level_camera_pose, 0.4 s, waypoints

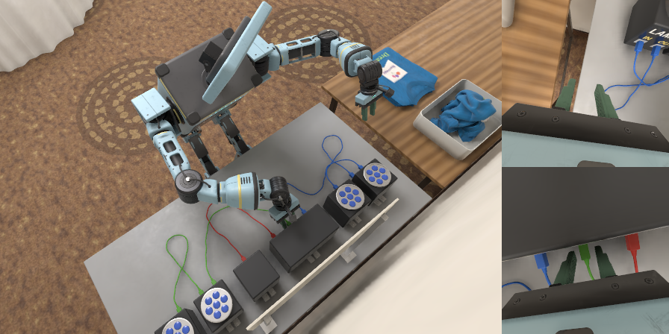R 98 1180 378, 22 93 -29, -79 0 -61, 34. L 457 1071 816, 21 94 -27, -79 0 -61, 36. Base. Camera 1233, -4 88 47, 100 4 0
R524795344522593471421500439034 L614768454521594473421500439036 B500500500

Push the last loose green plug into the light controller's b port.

R524792345522593471420500439036
